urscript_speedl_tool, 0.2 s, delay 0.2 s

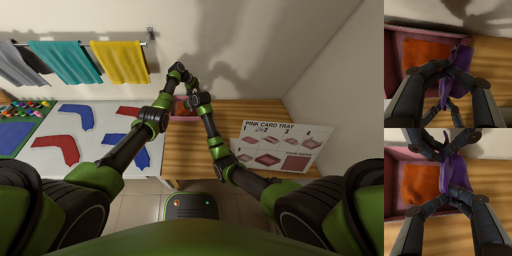R 14 645 585, 17 79 59, 98 -21 0, 0, tips 0 -6 141, 12 7 145, -12 6 144. L 12 639 678, 12 98 14, 99 -13 1, 0, tips 0 6 141, 12 -7 144, -12 -7 144. Base. Head 0 57. Camera 766, 0 84 54, 100 0 0

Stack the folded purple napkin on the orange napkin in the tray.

speedl(in_tool([-0.013, -0.049, 0.017, 0.00, 0.00, 0.00]), a=5) # right
rq_move(254) # right
set_thumb([0.000, 0.000, 0.000]) # right
set_index([0.000, 0.000, 0.000]) # right
set_middle([0.000, 0.000, 0.000]) # right
speedl(in_tool([-0.004, -0.047, 0.026, 0.00, 0.00, 0.00]), a=5) # left
rq_move(255) # left
set_thumb([0.000, 0.000, 0.000]) # left
set_index([0.000, 0.000, 0.000]) # left
set_middle([0.000, 0.000, 0.000]) # left
set_base([0.000, 0.000, 0.00])
set_head([0.00, 0.00])
